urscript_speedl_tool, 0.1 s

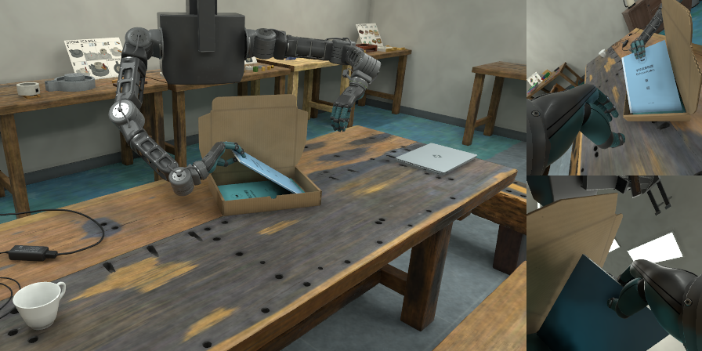R -64 553 1533, 89 24 39, 13 -95 28, 0, tips 17 42 122, 21 56 125, 6 52 125, -12 50 121. L 283 459 1609, -1 100 1, 67 0 74, 34, tips 15 -22 125, 21 -71 126, 4 -71 125, -13 -72 121. Base. Camera 711, 1 38 93, 100 -3 0

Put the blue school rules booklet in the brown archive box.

speedl(in_tool([0.034, -0.124, 0.002, 0.42, 0.08, 0.02]), a=5) # right
rq_move(255) # right
set_thumb([0.000, 0.000, 0.000]) # right
set_index([0.000, 0.000, 0.000]) # right
set_middle([0.000, 0.000, 0.000]) # right
set_ring([0.000, 0.000, 0.000]) # right
speedl(in_tool([0.000, 0.000, 0.000, 0.00, 0.00, 0.00]), a=5) # left
rq_move(166) # left
set_thumb([0.000, 0.000, 0.000]) # left
set_index([0.000, 0.000, 0.000]) # left
set_middle([0.000, 0.000, 0.000]) # left
set_ring([0.000, 0.000, 0.000]) # left
set_base([0.000, 0.000, 0.00])
